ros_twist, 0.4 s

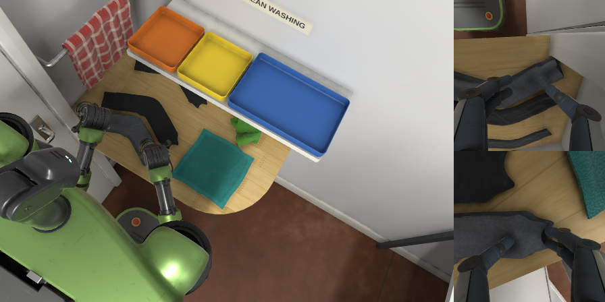R 364 108 18, 2 3 -100, -45 -89 -4, 50, tips 0 -34 145, 12 33 146, -12 33 146. L 358 352 102, 13 11 -98, 13 98 13, 53, tips 0 36 146, 12 -35 147, -12 -35 147. Base. Camera 67 -257 1284, 36 9 -93, 50 -86 11

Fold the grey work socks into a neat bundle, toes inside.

right_twist: {linear: {x: 0.006, y: 0.007, z: 0.001}, angular: {x: 0.00, y: 0.00, z: 0.00}}
right_gripper: {position: 0.000}
right_thumb: {thumb_x: 0.000, thumb_y: 0.071, thumb_z: -0.029}
right_index: {index_x: 0.000, index_y: -0.057, index_z: -0.016}
right_middle: {middle_x: 0.000, middle_y: -0.056, middle_z: -0.016}
left_twist: {linear: {x: 0.000, y: 0.000, z: 0.000}, angular: {x: 0.00, y: 0.00, z: 0.00}}
left_gripper: {position: 0.054}
left_thumb: {thumb_x: 0.000, thumb_y: 0.000, thumb_z: 0.000}
left_index: {index_x: 0.000, index_y: 0.000, index_z: 0.000}
left_middle: {middle_x: 0.000, middle_y: 0.000, middle_z: 0.000}
cmd_vel: {linear: {x: 0.000, y: 0.000}, angular: {z: 0.000}}
